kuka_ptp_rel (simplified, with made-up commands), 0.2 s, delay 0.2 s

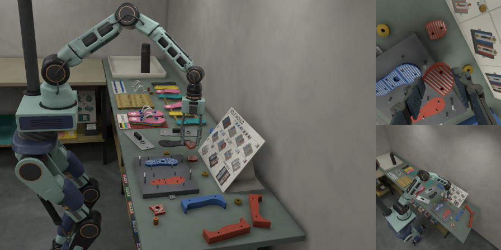R joints -3 48 -26 87 16 49 79, 566 -174 870, -3 -13 -99, 97 -26 0, 50. Torso joints 351. Base. Camera 169 -1477 1559, 25 87 -41, 97 -24 8

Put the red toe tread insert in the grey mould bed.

PTP_REL {A1 3.78, A2 0.60, A3 -0.80, A4 1.07, A5 1.17, A6 -1.11, A7 -0.88}
GRIP(40.1)
